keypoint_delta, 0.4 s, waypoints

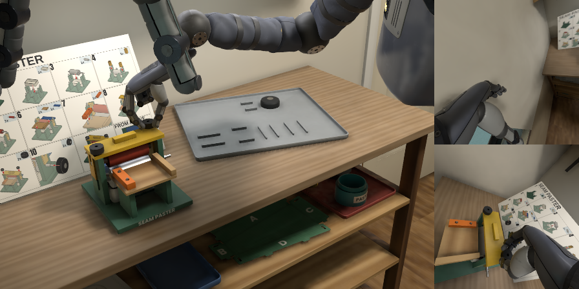R -164 470 958, 0 100 -1, -100 0 4, 15, tips 15 33 123, 22 60 124, 5 66 125, -10 42 56, -22 41 51. L -81 105 284, 0 100 0, 99 0 -12, 96, tips 15 12 123, 21 -106 124, 4 -106 125, -13 -107 122, -28 -104 102. Base. Camera 619, -2 48 88, 100 4 0

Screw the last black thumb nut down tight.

R500500500486500502515500501t506535482i498486494m500479490r499501500l500500500 L500499502499501499499500499 B500500500
